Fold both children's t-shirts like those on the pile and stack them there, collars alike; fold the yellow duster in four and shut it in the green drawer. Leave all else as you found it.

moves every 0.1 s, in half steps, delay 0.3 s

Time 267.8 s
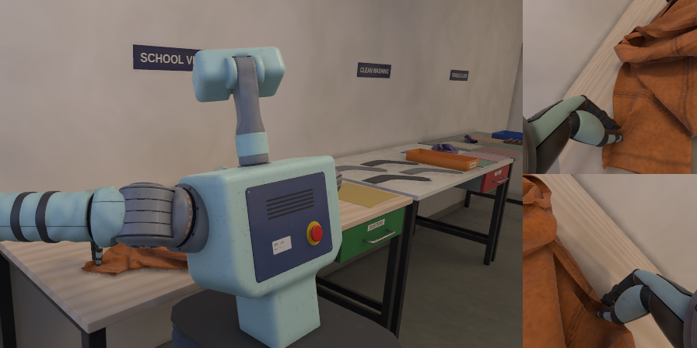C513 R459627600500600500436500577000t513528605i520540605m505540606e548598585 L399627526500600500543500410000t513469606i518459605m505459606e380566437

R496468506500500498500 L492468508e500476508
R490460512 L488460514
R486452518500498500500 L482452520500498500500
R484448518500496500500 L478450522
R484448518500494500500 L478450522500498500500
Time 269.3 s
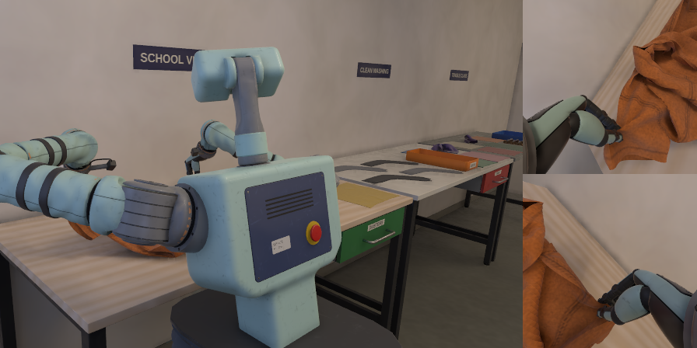C513 R448593612500600500431500572000t512529605i521539605m505540606e532580592 L385592541500600499546499411000t513469606i518459605m505459606e382549446

R510414490t503520493 L510414488
R512416488 L510414488500498500500
R510416490500498500500i499489495 L508416490
R510416492 L508418492500498500500
R508414492500498500500 L510416490
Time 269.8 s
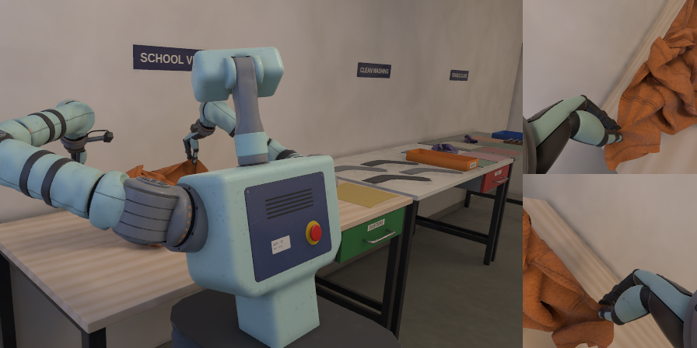C513 R447574614500600500429500570000t510529605i517539604m505540606e527569593 L383574543500600500547500412000t513469606i518459605m505459606e384541448

R508414490 L510414490498498500500
R510414488e478452490 L510414490
R512414490500498500500 L510416490500498500500
R510416490 L508416488
R508418490502498500500 L508416488500498502500
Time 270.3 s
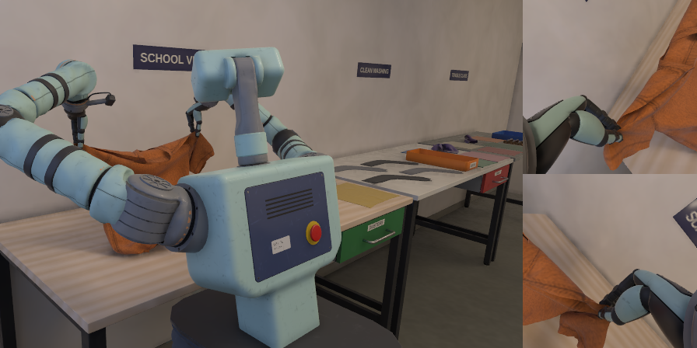C513 R450548612501600500428501569000t510529605i517539604m505541606e523550592 L385548541500600499549499413000t513469606i518459605m505459606e389527450

R508416490 L510416490
R510414490 L510416490500498500500
R512414488500498502500 L510416490
R510422488e469452471 L510422490
R506452492e474474479 L506452492
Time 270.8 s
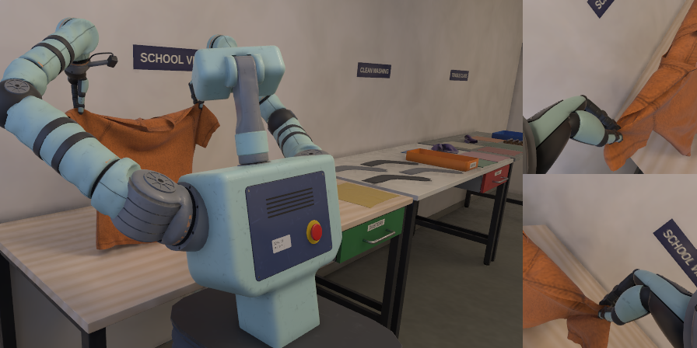C513 R452528610501600500426501568000t510529605i517539604m505541606e520536588 L387528539500600499550500414000t513469606i518459605m505459606e395518453

R502484496502500500500 L502484496
hold
hold
L502496496
hold
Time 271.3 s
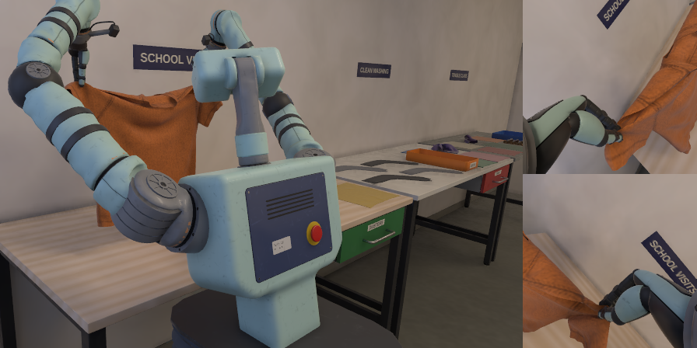C513 R454512608500600500426500567000t510529605i517539604m505541606e516526583 L389513537500600499551499414000t513469606i518459605m505459606e401512457

R504496494
R506496494
hold
hold
hold
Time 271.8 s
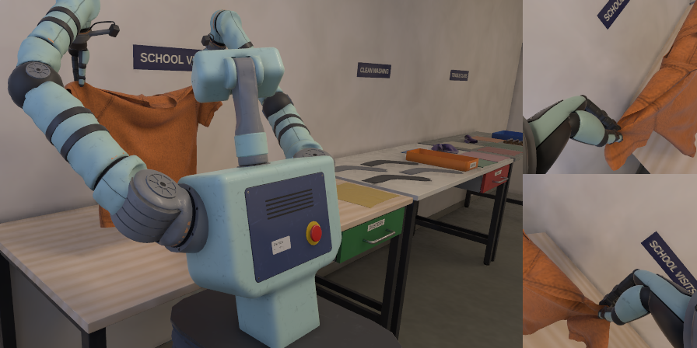C513 R454512608500600500426500567000t510529605i517539604m505541606e516526583 L389512537500600499551500414000t513469606i518459605m505459606e401511457

hold
hold
hold
hold
hold
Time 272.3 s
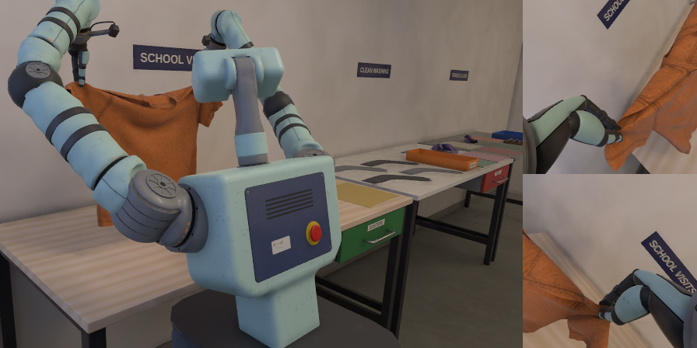C513 R454512608500600500426500567000t510529605i517539605m505541606e516526583 L389513537500600499551499414000t513469606i518459605m505459606e401511457

hold
hold
hold
hold
hold
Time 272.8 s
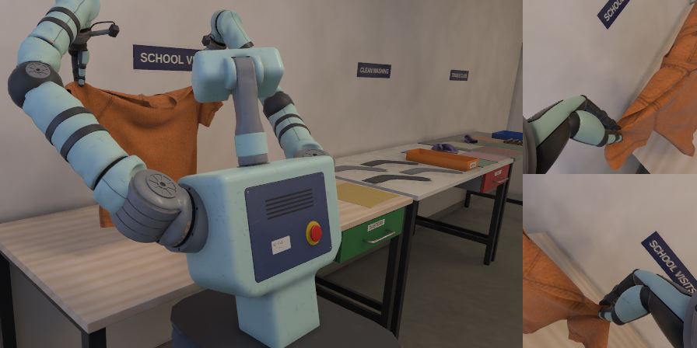C513 R454512608500600500426500567000t510529605i517540605m505541606e516526583 L389513537500600499551500414000t513469606i518459605m505459606e401511457

hold
hold
hold
hold
R502496476498500502500 L486498492502502502500
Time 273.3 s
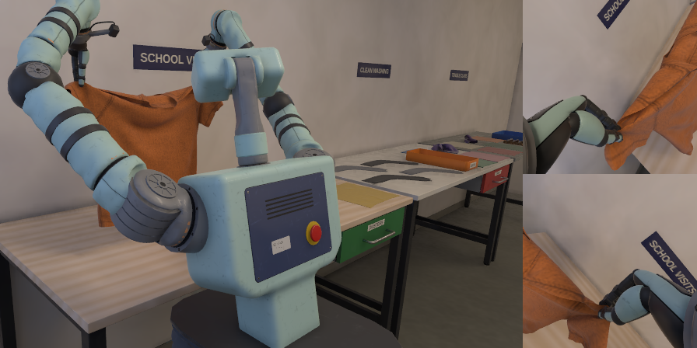C513 R454512608500600500426500567000t510529605i517540605m505541606e516526583 L389513537500600499551500414000t513469606i518459605m505459606e401511457

R503496454496500504500e522492502 L472498487502504504500
R501498444494500504500e524492502 L466498485502504504500
R501498444494500506500e518494502 L468498485502504506500
R503498446494500506500e514498502 L468498487502504506500
R503498446494500504500 L468498487502504504500
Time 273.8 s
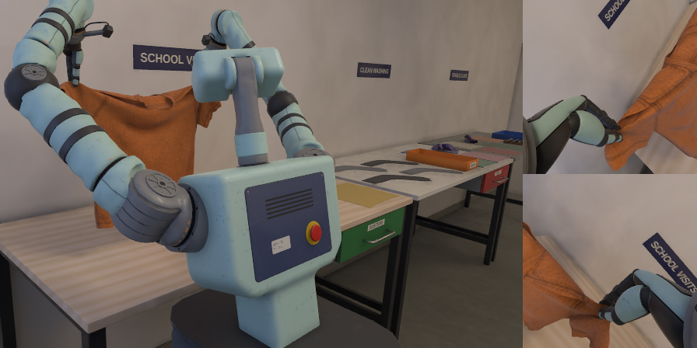C513 R454513602498600498426500567000t510529605i517540605m505541606e519525583 L384513536498600500549501413000t513469606i518459605m505459606e400512456

R501496448494500504500 L468498487502504506500
R501496446494500506500 L468498487502504506500
R501498444494500506500 L470498487502506504500
R499498444492500506500 L472498489502506506500
R497498444492500504500 L474498489502504506500
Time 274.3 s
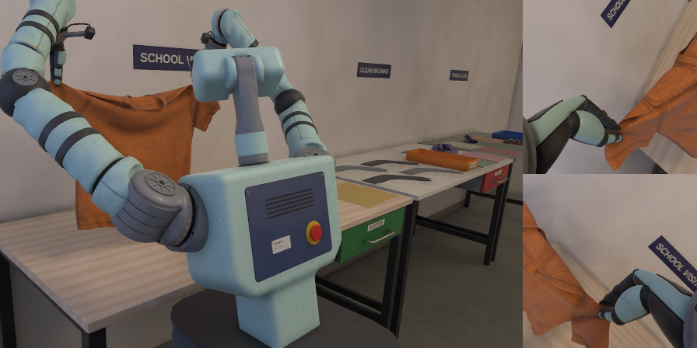C513 R454513586493600493426499567000t510529605i517540605m505541606e525522584 L374513533493600502545505411000t513469606i518459605m505459606e397515453

R497496444494500504500 L474498491502504506500
R497496444494500506500 L474500491502504506500
R495498444494500506500 L474500489502504504500
R497498444494500504500e486498496 L474498489502506504500
R497498444494500504500 L474498491502506506500
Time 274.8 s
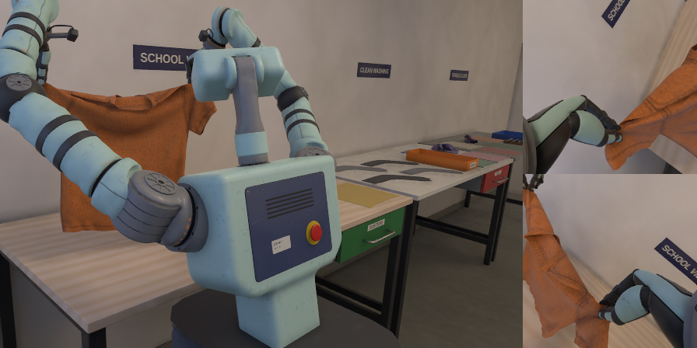C513 R453513571488598487427500568000t510529605i517540605m505541606e527520582 L365513531488599504540509409000t513469606i518459605m505459606e395518452

R493498444494500506500 L476498492502504506500
R491498444494500506500 L480498492502504506500
R491498442494500504500 L482498492502504506500
R493496442494500504500 L480498492502504506500
R491498444494500506500 L480498494502504504500
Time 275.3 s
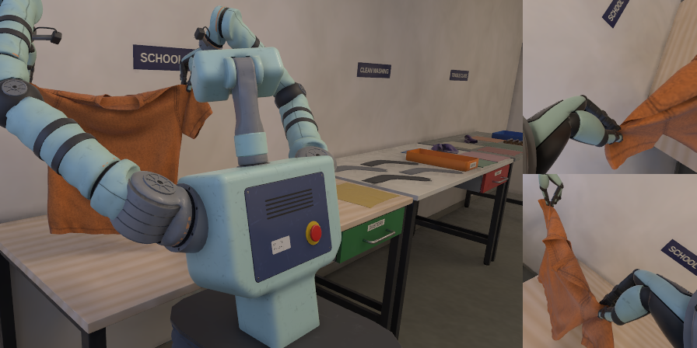C513 R450514557484597483427500568000t510529605i517540605m505541606e525518580 L358514529484599506536512407000t513469606i518459605m505459606e394519452

R491498444496500506500 L480500494502504504500
R491498444496500506500 L482498494502504506500
R491498442494500506500e472494487 L482498494502504506500
R489498444494500504500 L484498494502506506500
R485498444494500504500 L486498494502506506500
